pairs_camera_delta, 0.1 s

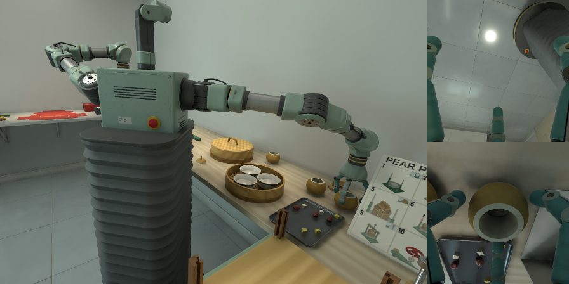R 542 224 837, -6 95 31, 20 31 -93, 90, tips 0 -53 146, 46 26 147, -45 26 146. L -495 -253 1162, -5 95 30, 99 9 -12, 142, tips 0 82 147, 71 -41 147, -71 -41 147. Base. Camera 490, 5 -95 -30

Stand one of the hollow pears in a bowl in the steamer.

R: position x=+0 y=+0 z=+0 grip=-18 thumb thumb_x=+0 thumb_y=+12 thumb_z=+0 index index_x=-10 index_y=-6 index_z=+0 middle middle_x=+10 middle_y=-6 middle_z=+0 | L: position x=+0 y=+0 z=+0 | base forward=+0 left=+0 turn_left=+0.0
